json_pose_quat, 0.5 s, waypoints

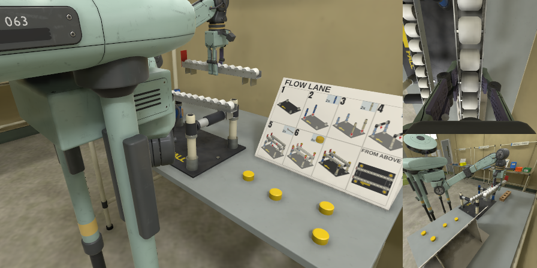R 758 251 272, 1 -1 -100, 100 -4 1, 33. Base. Camera -71 -458 485, 65 63 -42, 69 -72 -2
{"arm": {"position": [0.758, 0.251, 0.272], "rotation": [0.005, 0.720, 0.694, -0.001], "gripper": 0.033}, "base": [0.000, 0.000, 0.000]}

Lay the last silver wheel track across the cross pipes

{"arm": {"position": [0.616, 0.227, 0.272], "rotation": [0.013, 0.718, 0.695, -0.014], "gripper": 0.000}}
